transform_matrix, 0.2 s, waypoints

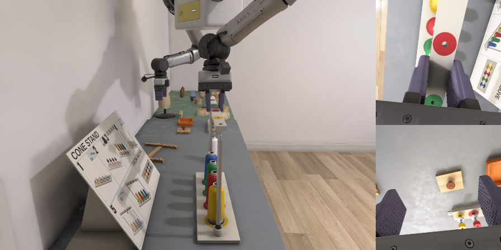R 110 -300 211, 0 0 -100, -57 -82 0, 94. L 237 461 315, 14 26 -96, 89 -46 0, 25. Base. Camera 659 1133 497, -43 -86 -29, -89 45 -1
right matrix: 0.825 -0.565 -0.002 0.110 -0.565 -0.825 0.000 -0.300 -0.002 0.001 -1.000 0.211; gripper: 0.094
left matrix: 0.440 0.887 0.137 0.237 0.848 -0.461 0.260 0.461 0.294 0.002 -0.956 0.315; gripper: 0.025
base: 0.000 0.000 0.000

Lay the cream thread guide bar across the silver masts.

right matrix: 0.826 -0.564 -0.003 0.110 -0.564 -0.826 -0.001 -0.300 -0.002 0.002 -1.000 0.211
left matrix: 0.439 0.888 0.137 0.236 0.849 -0.460 0.260 0.461 0.294 0.002 -0.956 0.314; gripper: 0.015
